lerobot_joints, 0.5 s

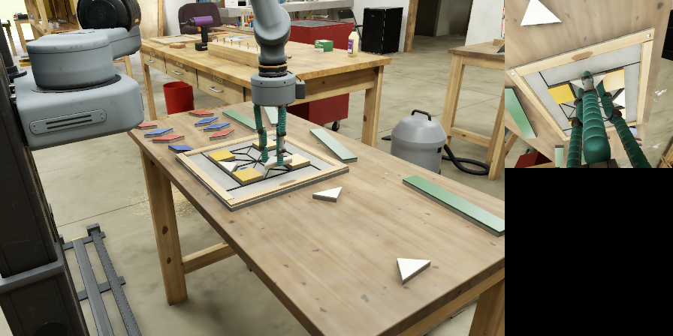R joints -49 78 47 117 -5 19 28, 455 -45 68, 0 0 -100, -88 -47 0, 32. Torso joints 878. Base. Camera -17 -776 451, 44 79 -43, 86 -50 -4
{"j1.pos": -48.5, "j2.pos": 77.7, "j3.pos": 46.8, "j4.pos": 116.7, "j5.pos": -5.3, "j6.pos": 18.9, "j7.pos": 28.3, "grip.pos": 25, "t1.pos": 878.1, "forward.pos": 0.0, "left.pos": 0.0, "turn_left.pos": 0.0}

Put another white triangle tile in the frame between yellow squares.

{"j1.pos": -49.8, "j2.pos": 75.6, "j3.pos": 49.3, "j4.pos": 115.4, "j5.pos": -4.2, "j6.pos": 17.5, "j7.pos": 29.1, "grip.pos": 22, "t1.pos": 878.2, "forward.pos": 0.0, "left.pos": 0.0, "turn_left.pos": 0.0}
